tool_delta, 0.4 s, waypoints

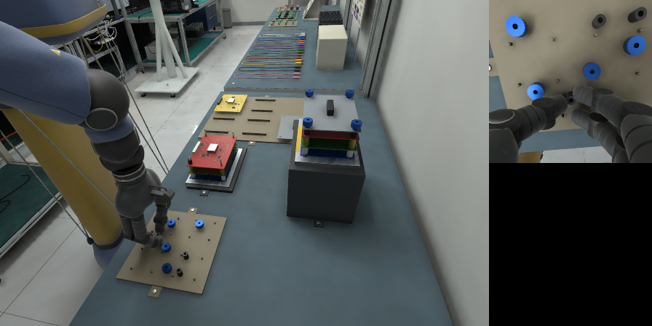R -250 512 397, -2 100 0, -36 0 -93, 5, tips 0 -15 177, 15 12 178, -15 12 178. Base. Camera 538, -4 62 78, 100 7 0

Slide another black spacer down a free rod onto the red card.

R500499499500500501495t500504499i500497499m500497499 B500500500
